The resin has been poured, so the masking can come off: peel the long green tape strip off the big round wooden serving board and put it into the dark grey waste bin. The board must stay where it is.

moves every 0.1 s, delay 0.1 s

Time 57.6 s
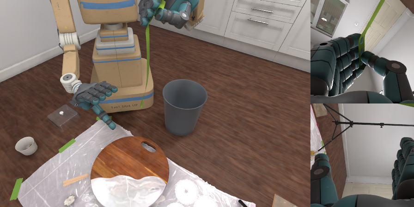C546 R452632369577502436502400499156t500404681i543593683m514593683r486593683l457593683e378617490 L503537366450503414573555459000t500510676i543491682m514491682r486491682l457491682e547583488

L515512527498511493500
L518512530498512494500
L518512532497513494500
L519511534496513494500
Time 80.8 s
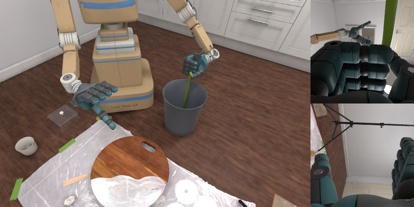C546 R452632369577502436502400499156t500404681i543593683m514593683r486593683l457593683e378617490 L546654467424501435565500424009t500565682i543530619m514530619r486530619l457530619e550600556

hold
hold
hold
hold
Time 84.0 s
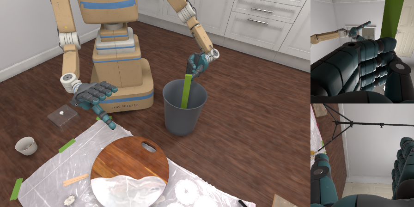C546 R452632369577502436502400499156t500404681i543593683m514593683r486593683l457593683e378617490 L546654467424501435565500424000t500575688i543554646m514554646r486554646l457554646e550600556

Lt500428498r500476378
Lt500411498m500475392r500471388l500481389
Lt500404496i500481399m500474398
Lt500418501i500481401m500474400r500470396
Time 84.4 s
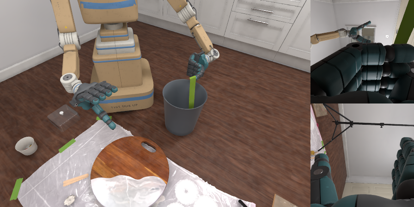C546 R452632369577502436502400499156t500404681i543593683m514593683r486593683l457593683e378617490 L546654467424501435565500424000t500586680i543562621m514562622r486562622l457562621e550600556

Lt500430504m500474402l500477393
Lt500433504r500470399
Lt500433504r500470401l500485400
Lt500434504m500474407r500471403l500479398
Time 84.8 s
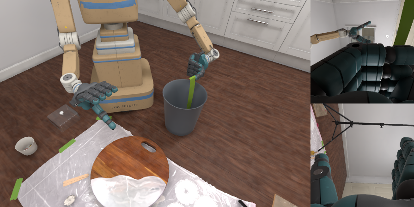C546 R452632369577502436502400499156t500404681i543593683m514593683r486593683l457593683e378617490 L546654467424501435565500424000t500583678i543562616m514562616r486562616l457562616e550600556

Lt500433502l500482403
Lt500430502m500474410r500471405l500477399
Lt500435503r500471407l500478401
Lt500435503i500480410l500480405
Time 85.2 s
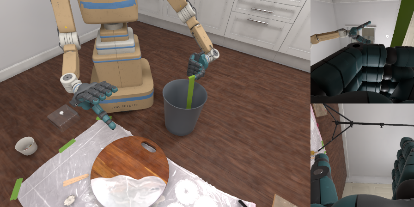C546 R452632369577502436502400499156t500404681i543593683m514593683r486593683l457593683e378617490 L546654467424501435565500424000t500579676i543562613m514562613r486562613l457562613e550600556

Lt500431502r500468406l500484406
Lt500433502m500475413l500477402
Lt500432501m500475414l500478403
Lt500433501l500480406
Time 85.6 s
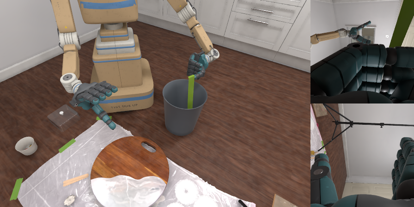C546 R452632369577502436502400499156t500404681i543593683m514593683r486593683l457593683e378617490 L546654467424501435565500424000t500578676i543562611m514562612r486562612l457562611e550600556

Lt500436502r500469408l500481407
Ll500482407
hold
Lt500436502
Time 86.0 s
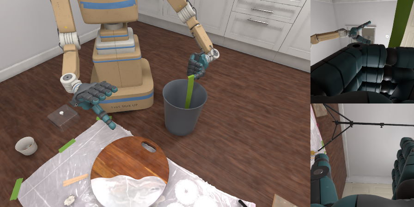C546 R452632369577502436502400499156t500404681i543593683m514593683r486593683l457593683e378617490 L546654467424501435565500424000t500576676i543562611m514562611r486562611l457562611e550600556

Lm500476416
hold
Lr500470409
hold
